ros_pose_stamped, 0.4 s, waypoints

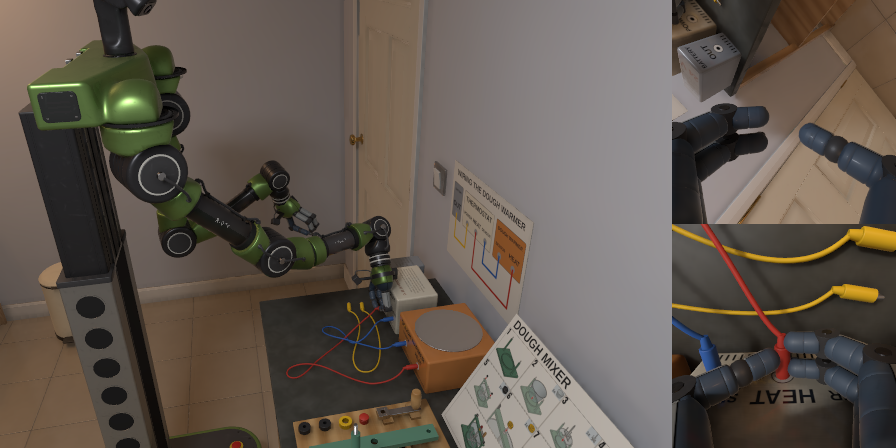R 620 -35 893, 0 1 -100, -6 100 1, 3, tips 0 -12 127, 12 9 130, -12 9 130. L 472 273 1006, 59 -26 -76, -41 72 -56, 23, tips 0 20 129, 12 -20 131, -12 -20 130. Base. Camera 238 -1242 1808, 18 87 -45, 98 -21 -1
right_pose: {position: {x: 0.6204, y: -0.0350, z: 0.8933}, orientation: {x: 0.032, y: -0.999, z: -0.003, w: 0.001}}
right_gripper: {position: 0.0034}
right_thumb: {thumb_x: 0.0000, thumb_y: -0.0116, thumb_z: 0.1266}
right_index: {index_x: 0.0115, index_y: 0.0087, index_z: 0.1303}
right_middle: {middle_x: -0.0115, middle_y: 0.0092, middle_z: 0.1302}
left_pose: {position: {x: 0.4720, y: 0.2731, z: 1.0060}, orientation: {x: -0.295, y: 0.892, z: -0.228, w: 0.256}}
left_gripper: {position: 0.0226}
left_thumb: {thumb_x: 0.0000, thumb_y: 0.0202, thumb_z: 0.1294}
left_index: {index_x: 0.0115, index_y: -0.0196, index_z: 0.1307}
left_middle: {middle_x: -0.0115, middle_y: -0.0195, middle_z: 0.1305}
base: {forward: 0.0000, left: 0.0000, turn_left: 0.000}

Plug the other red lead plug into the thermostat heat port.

right_pose: {position: {x: 0.6179, y: -0.0346, z: 0.8922}, orientation: {x: 0.031, y: -1.000, z: -0.003, w: 0.003}}
right_gripper: {position: 0.0000}
right_thumb: {thumb_x: 0.0000, thumb_y: -0.0026, thumb_z: 0.1215}
right_index: {index_x: 0.0115, index_y: -0.0001, index_z: 0.1250}
right_middle: {middle_x: -0.0115, middle_y: -0.0003, middle_z: 0.1251}
left_pose: {position: {x: 0.4714, y: 0.2730, z: 1.0062}, orientation: {x: -0.295, y: 0.891, z: -0.228, w: 0.257}}
left_gripper: {position: 0.0227}
left_thumb: {thumb_x: 0.0000, thumb_y: 0.0205, thumb_z: 0.1288}
left_index: {index_x: 0.0115, index_y: -0.0201, index_z: 0.1304}
left_middle: {middle_x: -0.0115, middle_y: -0.0199, middle_z: 0.1305}
